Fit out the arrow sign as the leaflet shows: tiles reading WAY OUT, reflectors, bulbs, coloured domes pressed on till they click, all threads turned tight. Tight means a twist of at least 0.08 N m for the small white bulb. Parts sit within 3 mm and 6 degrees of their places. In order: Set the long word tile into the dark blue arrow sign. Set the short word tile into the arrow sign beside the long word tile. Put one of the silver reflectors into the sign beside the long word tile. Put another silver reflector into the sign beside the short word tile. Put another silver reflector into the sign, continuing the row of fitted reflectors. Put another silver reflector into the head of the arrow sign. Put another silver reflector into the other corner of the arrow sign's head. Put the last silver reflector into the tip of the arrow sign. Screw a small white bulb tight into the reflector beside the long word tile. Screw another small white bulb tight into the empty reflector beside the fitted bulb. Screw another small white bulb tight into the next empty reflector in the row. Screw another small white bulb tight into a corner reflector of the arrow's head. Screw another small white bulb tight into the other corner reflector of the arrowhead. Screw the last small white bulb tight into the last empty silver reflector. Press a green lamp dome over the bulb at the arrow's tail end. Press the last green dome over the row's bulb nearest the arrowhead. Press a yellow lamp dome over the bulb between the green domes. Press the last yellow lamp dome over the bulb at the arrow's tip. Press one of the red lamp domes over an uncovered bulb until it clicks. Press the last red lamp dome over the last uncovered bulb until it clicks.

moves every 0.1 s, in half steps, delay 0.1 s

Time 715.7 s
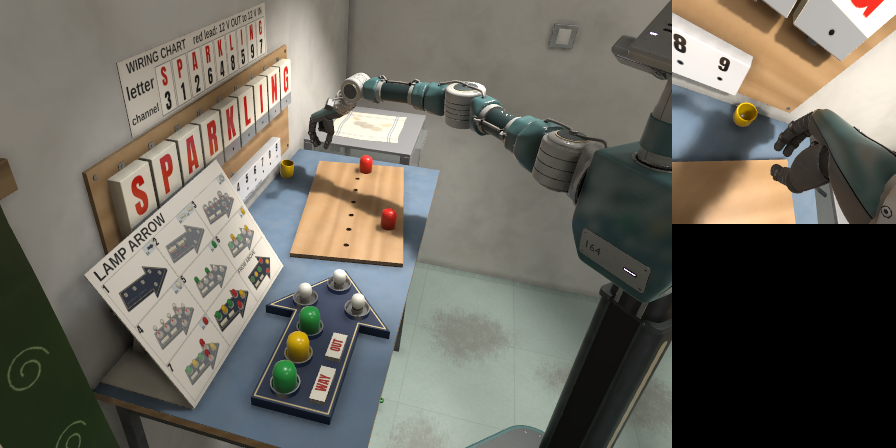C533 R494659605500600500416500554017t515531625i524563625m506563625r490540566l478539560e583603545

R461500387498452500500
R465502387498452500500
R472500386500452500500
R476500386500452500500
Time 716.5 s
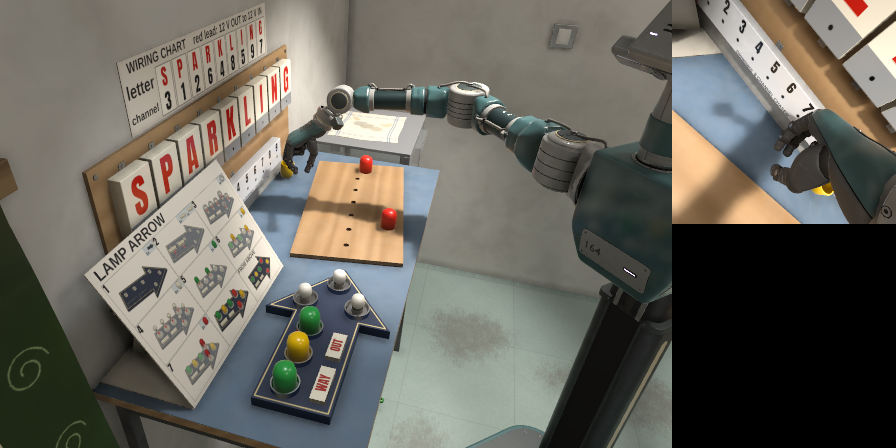C533 R482659560499600500401500487017t515531625i524563625m506563625r490540566l478539560e586603546

R504500384500452500500
R510500386500452500500
R514500387500452500500
R518500387498452500500
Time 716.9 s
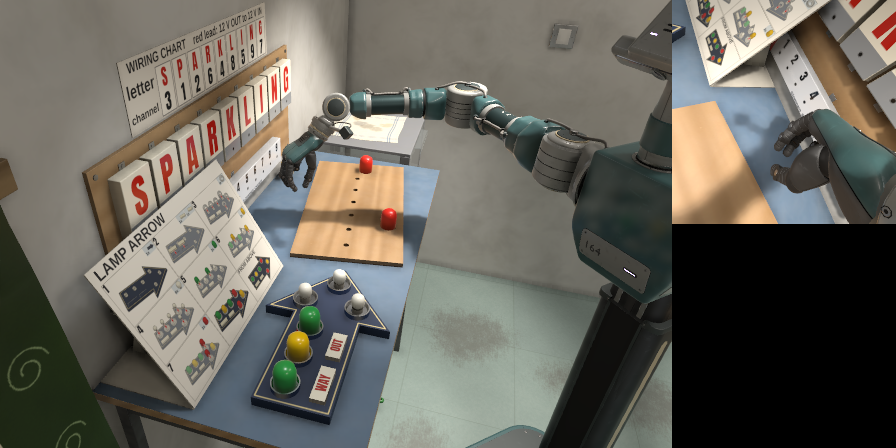C533 R482659537499600501411500454017t515531625i524563625m506563625r490540566l478539560e584603545

R524502387498452498500
R527502390500452498500
R533502392500452500500
R537502392500452500500
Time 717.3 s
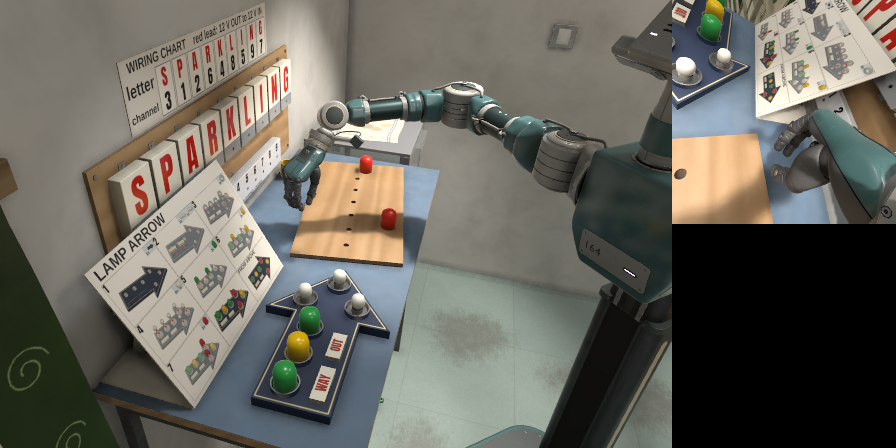C533 R487659514500600501433500426017t515531625i524563625m506563625r490540566l478539560e582603544

R539500392500452498500
R541500394500452498500
R545500397500452500500
R549502399500452500500
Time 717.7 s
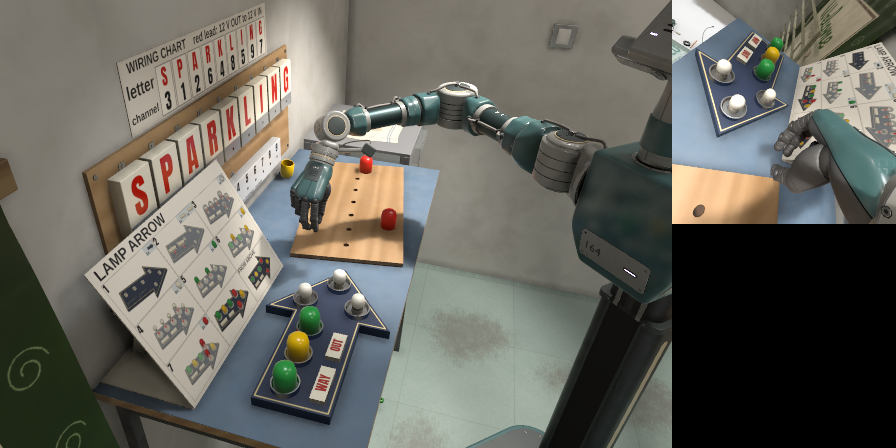C533 R496659492499600501463500407017t515531625i524563625m506563625r490540566l478539560e577603543

R551504401500452498500
R550504405500452498500
R543510421500452500500
R532518440500452500500
